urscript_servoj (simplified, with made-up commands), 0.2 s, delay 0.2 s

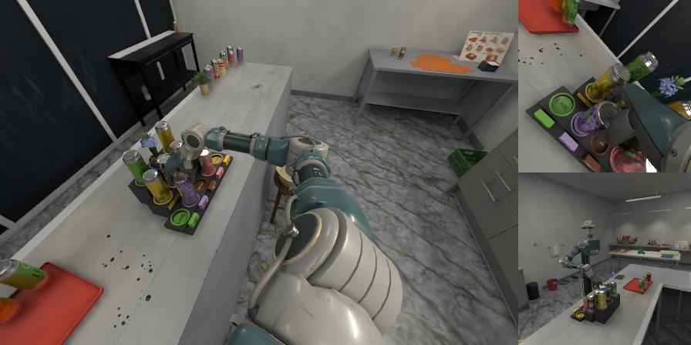R joints 35 61 -37 86 77 -55 -19, 575 -346 149, -1 -1 -100, 88 48 -2, 49, tips 14 16 124, 24 80 125, 6 80 125, -11 42 56, -22 42 51. Torso joints 892. Base. Head -60 47. Camera 94 -75 713, 34 -59 -74, -87 -50 0
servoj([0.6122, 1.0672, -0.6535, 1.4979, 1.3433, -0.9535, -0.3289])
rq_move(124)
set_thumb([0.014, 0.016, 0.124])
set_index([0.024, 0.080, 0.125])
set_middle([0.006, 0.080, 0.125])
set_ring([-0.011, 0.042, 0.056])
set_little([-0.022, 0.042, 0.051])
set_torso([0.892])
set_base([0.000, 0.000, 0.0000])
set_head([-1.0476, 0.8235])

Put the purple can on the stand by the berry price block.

servoj([0.5970, 1.0522, -0.6574, 1.4755, 1.3388, -0.9300, -0.3468])
rq_move(164)
set_thumb([0.016, 0.037, 0.120])
set_index([0.023, 0.068, 0.124])
set_middle([0.006, 0.070, 0.123])
set_ring([-0.010, 0.042, 0.056])
set_little([-0.021, 0.041, 0.051])
